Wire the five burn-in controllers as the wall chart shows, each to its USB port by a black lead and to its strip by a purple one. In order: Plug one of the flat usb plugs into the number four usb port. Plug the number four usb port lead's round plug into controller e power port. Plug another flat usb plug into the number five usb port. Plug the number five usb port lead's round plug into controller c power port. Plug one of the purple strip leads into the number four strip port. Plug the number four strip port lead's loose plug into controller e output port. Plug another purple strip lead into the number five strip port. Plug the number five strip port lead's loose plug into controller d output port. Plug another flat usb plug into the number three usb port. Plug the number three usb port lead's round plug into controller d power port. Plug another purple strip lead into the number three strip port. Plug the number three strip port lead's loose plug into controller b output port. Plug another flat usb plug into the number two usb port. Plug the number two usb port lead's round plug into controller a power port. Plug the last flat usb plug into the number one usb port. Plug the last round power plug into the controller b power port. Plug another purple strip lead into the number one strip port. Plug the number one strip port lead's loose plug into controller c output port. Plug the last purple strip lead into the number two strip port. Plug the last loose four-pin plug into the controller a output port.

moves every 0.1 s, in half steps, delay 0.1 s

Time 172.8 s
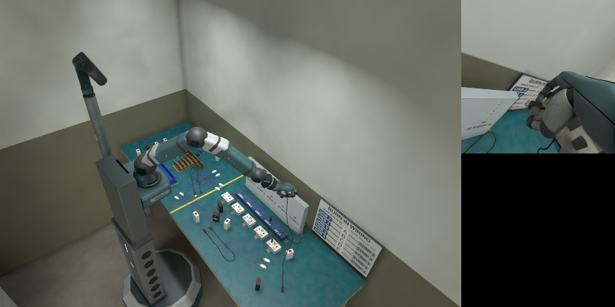C540 R580822538532595496594468490005t519532607i519558609m506545562e465730547

R482546536473474504500
R482546536473474504500
R482544536473476502500
R480546537473474502500
R480546535473474502500
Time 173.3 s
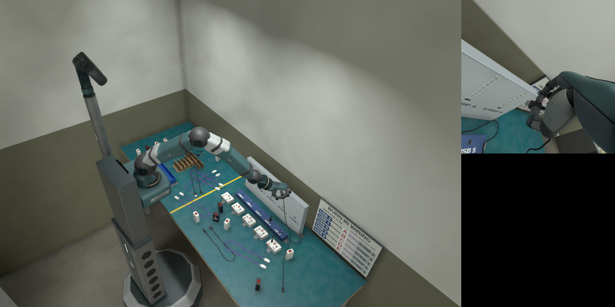C540 R575834546532592480594471519005t519532607i519558609m506545562e467733552

R480546533473476502500
R486544526473476502500
R491538515473476502500
R502526500471478501500
R512514488469480501500
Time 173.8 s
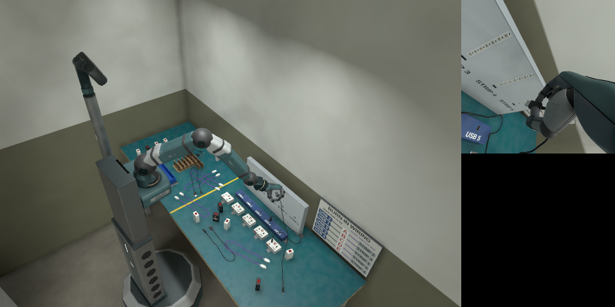C540 R572845552537586465587481546005t519532607i519558609m506545562e470738554

R521502473469480501500
R524498465469482501500
R522512465474486500500i502486491
R519534471478488500500t501517490i503483489
R514564478484490501500t501520488i503481487
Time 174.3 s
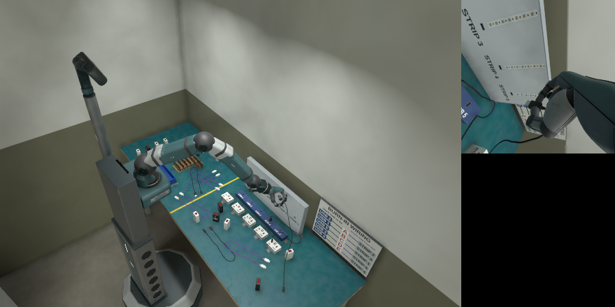C540 R577847544543575450579496562005t519532607i519558609m506545562e473744552

R509586485490494500500
R504598490494496499500
R503598494496498499500t502522486i504479485
R503588496t503525484i505477483
R500578498t503527481i506475480
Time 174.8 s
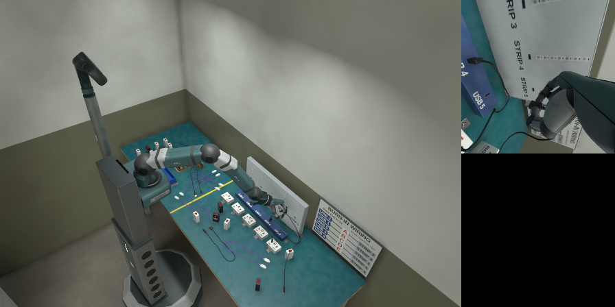C540 R579870541545571446576502565005t519533607i519559609m506545562e479764551

R500564500t503528480i506474479
R500556502502502498500t503525483i506476482
R500546502t502522486i505479485m500501498
R498540502502502500500t501518489i504483488
R498528500t500514492i503486491
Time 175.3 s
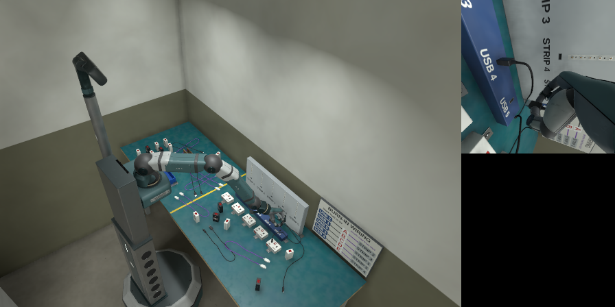C540 R580885540544572446576501564005t519533607i518559609m506546561e481777551

R500516500m500499501
R500508502t500515492i503485491
hold
hold
hold
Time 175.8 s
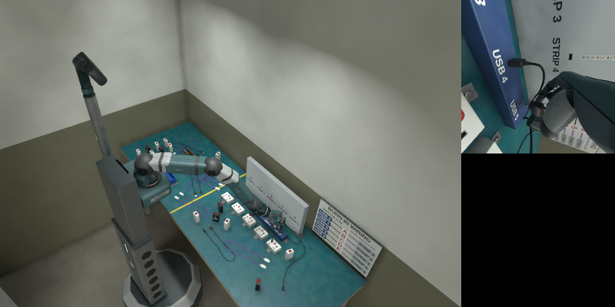C540 R580889540544572447577501564004t518533607i519559609m506545562e481779551

hold
hold
R500498498
hold
hold
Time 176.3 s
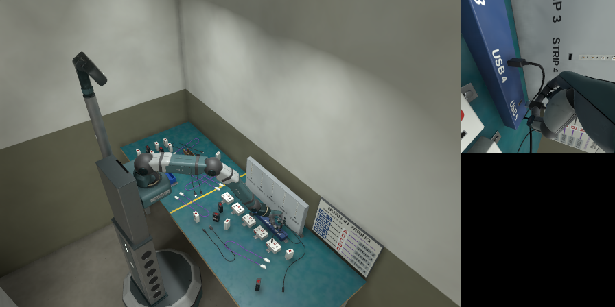C540 R580889540544572446577501564004t518533607i519559609m506545562e481779550

hold
R500504500503502496500
R500510500503504494500
R498514498505504493500
R498514498506504491500
R498512500
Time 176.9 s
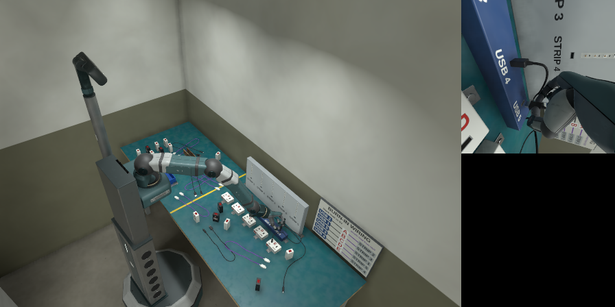C540 R580891540546572448578495562004t518533607i519559609m506545562e481782550

R500510500
R500508500
R500508500
R498508498t502516491i503483489m500500501
R498510498t502519489i503481487
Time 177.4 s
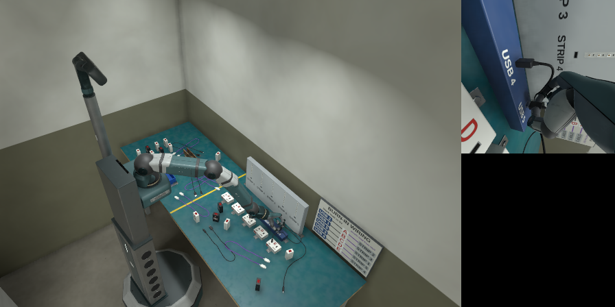C540 R580893540547571448579494562004t517533607i519559609m506545562e481784550

R498512498t503521487i504478485
R498512500t503524485i505476483
R496512499t504526483i506474480
Rt504528480i506472477
Rt505528480
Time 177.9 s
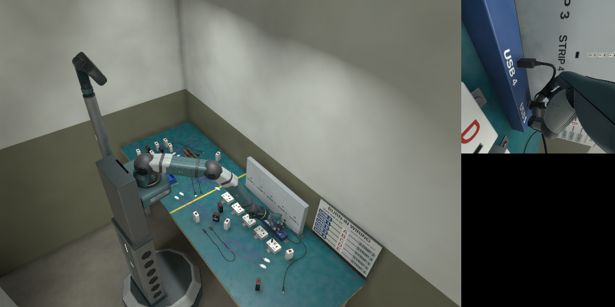C540 R580893540547571448579493562004t517533607i518559610m506545563e481785550

hold
hold
R496512497
R496514497
R496518499
R494520499
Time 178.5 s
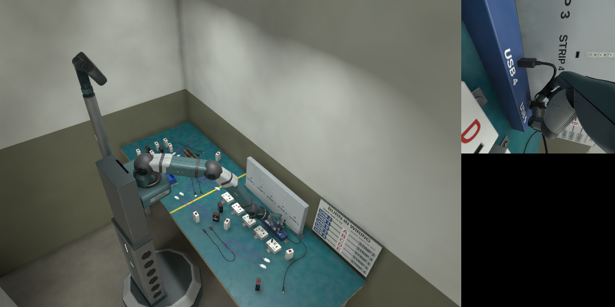C540 R580893540547571448579493561004t517534607i518559610m506545563e481785550

R494524499500500502500
R494526499
R494526499
R494520499
hold
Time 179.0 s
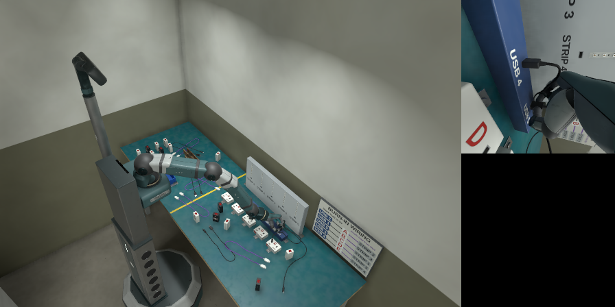C540 R580895540548571448579493561003t516534606i518560610m506545563e481787550

hold
R494516497
R494512497
R496508497
R496506497
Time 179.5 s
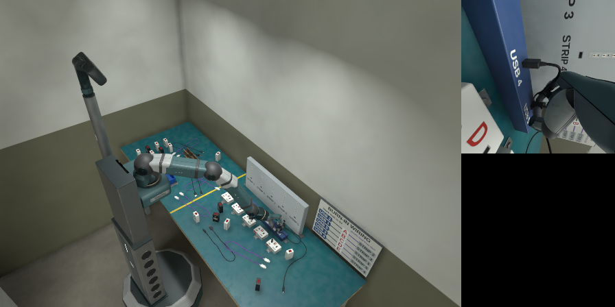C540 R579895540547571448579493561004t516534606i518560610m506545563e481786550

hold
R496506499
hold
hold
Rt505525484i506474479m500500501
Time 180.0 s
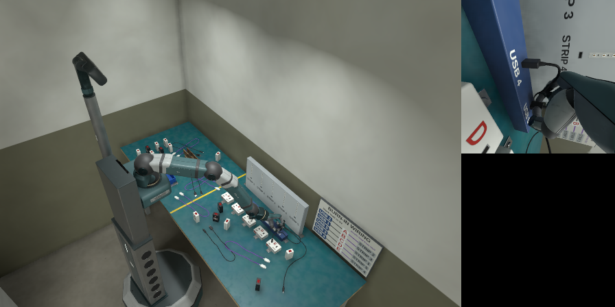C540 R579895540547571448579493562004t516534606i518560610m506545563e481786550

Rt503512492i503487489m500499505
Rt501497499i499504496m500500506
Rt500491500i498510498m500498508
Rt500488501i495512499m500499508
Ri496509500m500500507
